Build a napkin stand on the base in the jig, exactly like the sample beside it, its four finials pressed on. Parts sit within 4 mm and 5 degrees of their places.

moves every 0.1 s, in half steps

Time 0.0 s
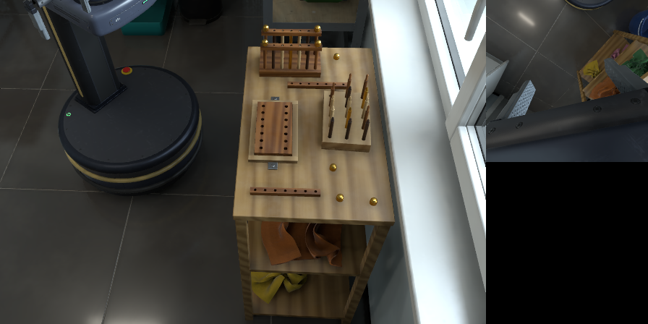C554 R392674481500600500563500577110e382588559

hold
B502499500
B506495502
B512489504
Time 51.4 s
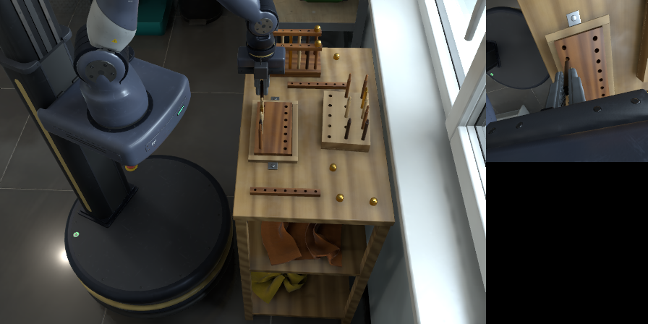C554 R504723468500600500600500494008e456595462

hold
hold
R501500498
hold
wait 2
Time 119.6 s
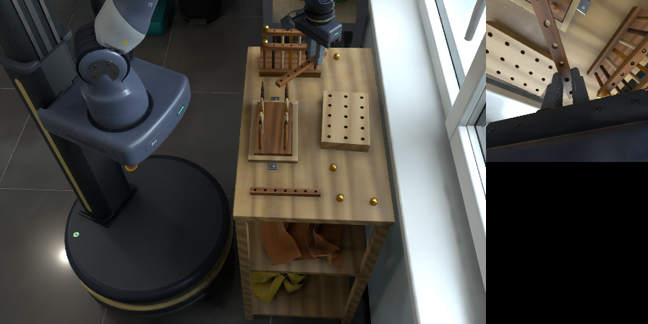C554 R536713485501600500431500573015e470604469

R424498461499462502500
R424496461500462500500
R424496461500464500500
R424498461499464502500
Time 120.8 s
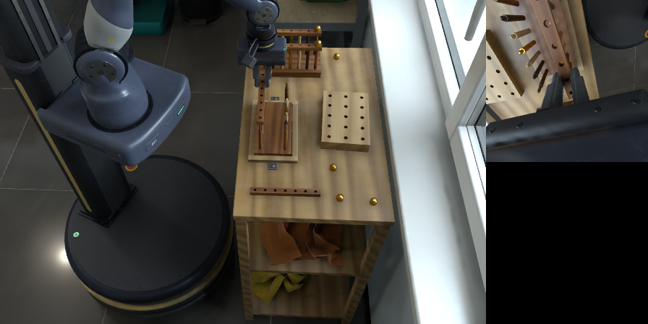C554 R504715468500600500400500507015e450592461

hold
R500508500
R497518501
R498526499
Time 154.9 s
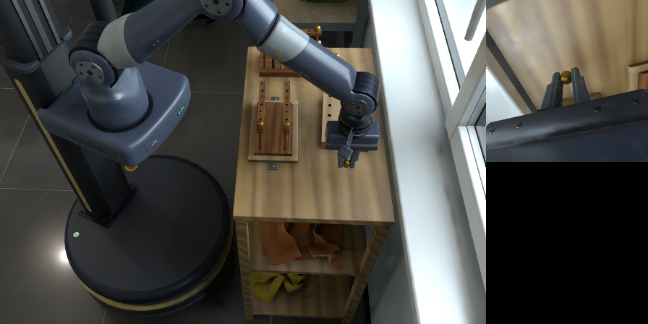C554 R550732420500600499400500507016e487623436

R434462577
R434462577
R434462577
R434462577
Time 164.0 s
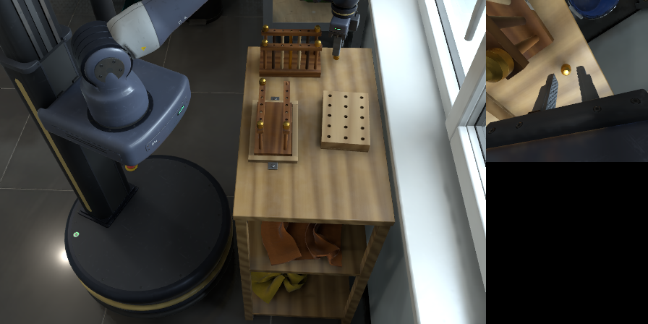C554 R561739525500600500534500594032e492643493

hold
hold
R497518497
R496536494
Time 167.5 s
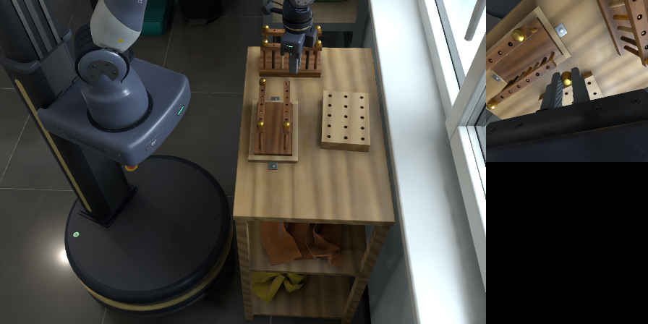C554 R525713479500600500534500594017e462599465

R472510465
R485510480
R493506490
R497502497
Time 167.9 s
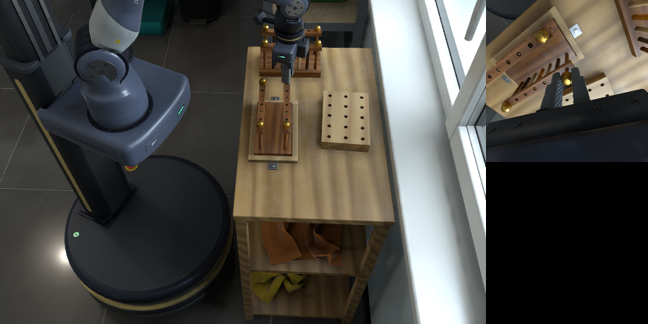C554 R520715473500600500534500594017e461598463

hold
hold
R497508501
R497518501
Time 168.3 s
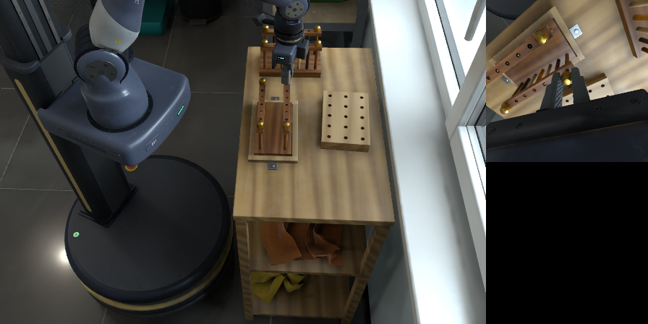C554 R520716473500600500534500594017e462598463

R500520500
R500516500
R498508499
hold
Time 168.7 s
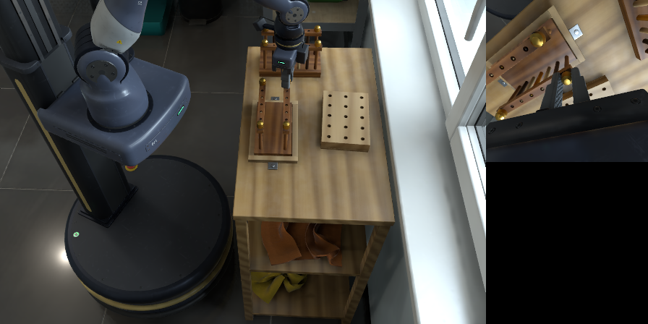C554 R520720473500600500534500594017e464599464

hold
R498498499500500500510
hold
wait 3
R499496497
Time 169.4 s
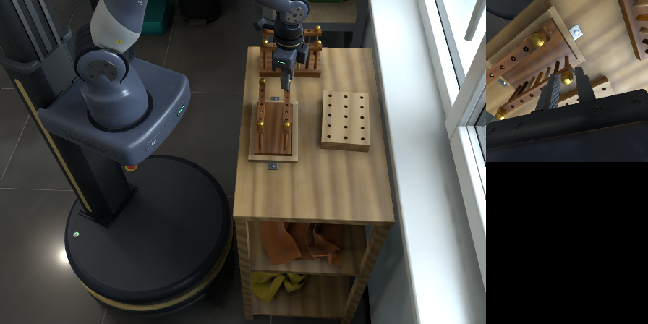C554 R520720473500600500534500594027e464599464

R499490497
R498476499
R498468499
R498476499
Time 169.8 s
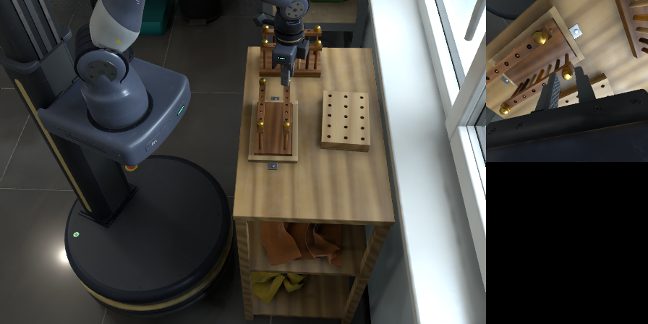C554 R520716473500600500534500594027e461598463

hold
hold
R501500498500500500474
hold
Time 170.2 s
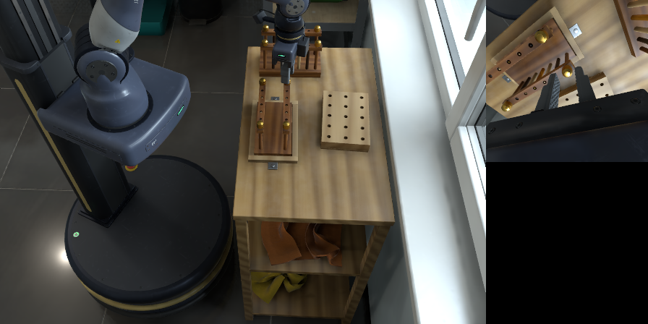C554 R520715473500600500534500594025e461598463

R498498499
hold
hold
hold
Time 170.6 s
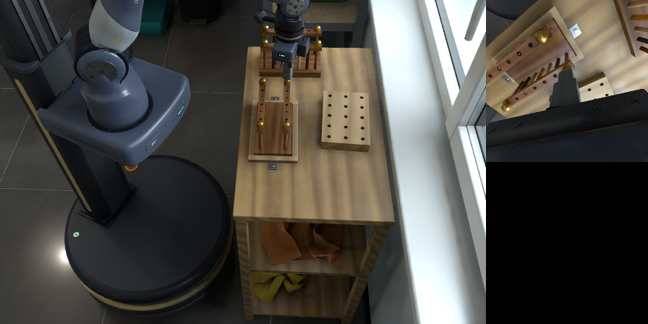C554 R520715473500600500534500594000e461597463

R498500499
R498506499
R498512499
R496516498
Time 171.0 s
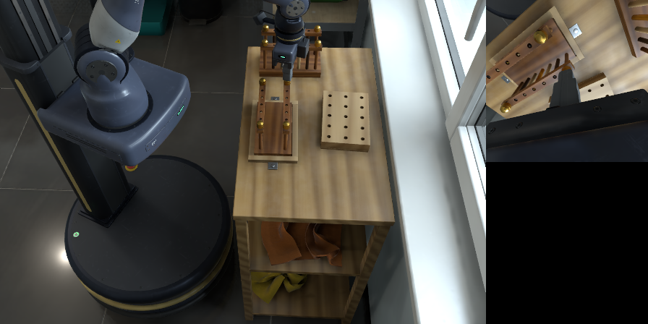C554 R520716473500600500534500594000e462598464

R495518497
R493526497
R495530497
R495530497
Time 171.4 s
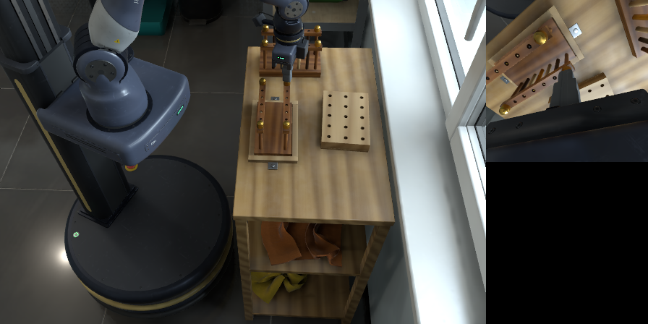C554 R520716473501600500534500594000e462598464

R495528497
R496516498
R498504499
R499502497
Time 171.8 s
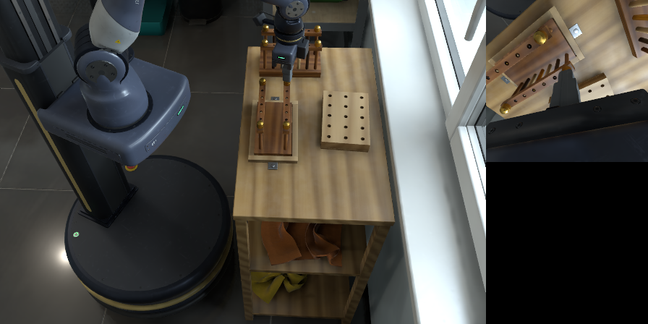C554 R520716473500600500534500594000e462598464

hold
hold
hold
R498488499
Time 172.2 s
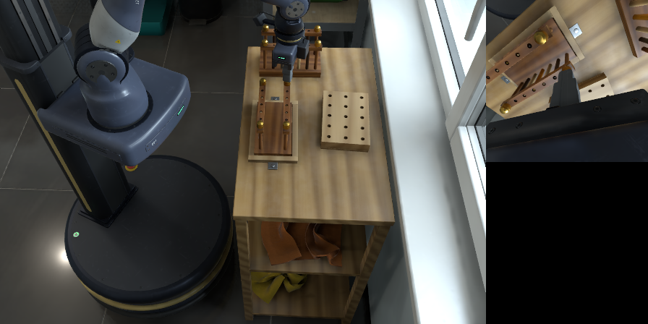C554 R520716473500600500534500594000e462598463

R498474499500500500540
R500456500500500500540
R498442499500500500540
R490424498500500500540
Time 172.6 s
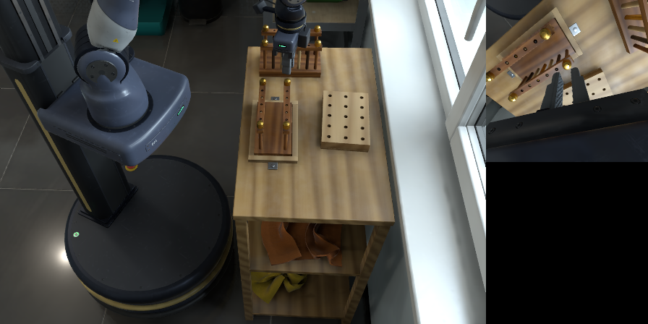C554 R520708473500600500534500594016e457595463

R480412495500500500540
R463414494500500500540
R449422492500500500540
R443434489500500500537
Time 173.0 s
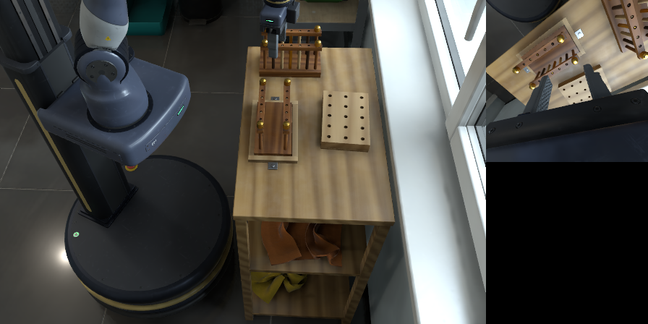C554 R511688472500600500534500594056e441589460

R443446489
R456462491
R468474494
R484486497
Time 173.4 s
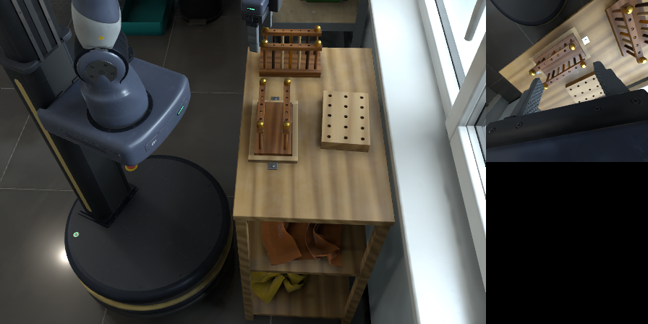C554 R503681470500600500534500594080e429586458

hold
hold
hold
hold
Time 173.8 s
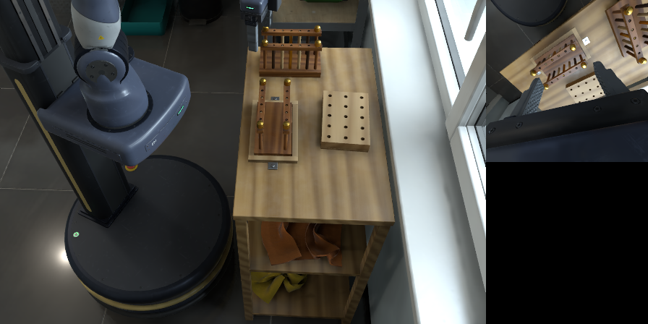C554 R503681470500600500534500594080e428586458

hold
hold
hold
hold
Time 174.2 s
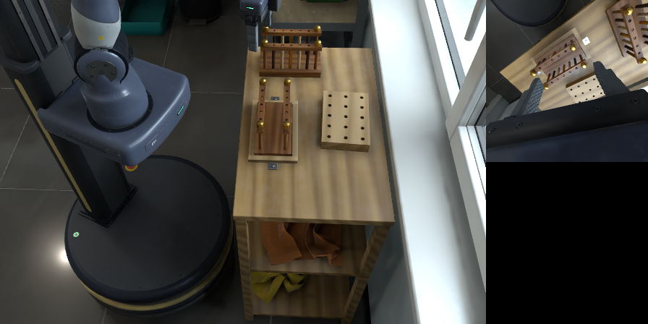C554 R503681470500600500534500594080e428586458

hold
hold
hold
hold
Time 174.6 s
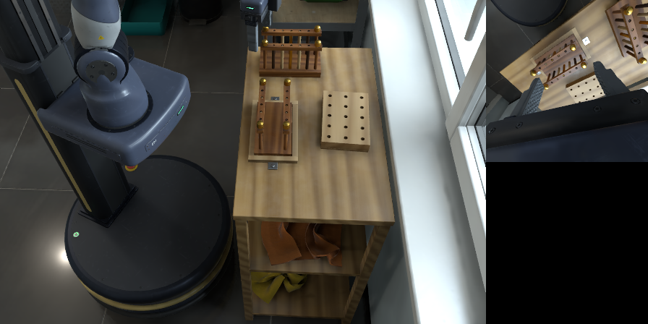C554 R503681470500600500534500594080e428586458

done
